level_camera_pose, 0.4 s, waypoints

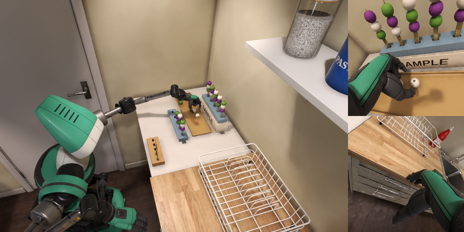R -172 896 354, 0 100 0, 100 0 8, 96, tips 15 -12 123, 21 106 124, 4 106 125, -13 107 122, -28 104 102. L 154 953 1117, 30 94 -19, -76 11 -64, 32, tips 15 -14 125, 15 -79 126, 6 -44 74, -10 -40 66, -22 -39 60. Base. Camera 988, 0 67 74, 100 0 0
R457724338500600500600500508096t500500500i500500500m500500500r500500500l500500500 L538738529530594481424511436032t500500500i500500500m500500500r500500500l500500500 B500500500

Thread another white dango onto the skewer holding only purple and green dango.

L539739530530594482425512436032m500500499
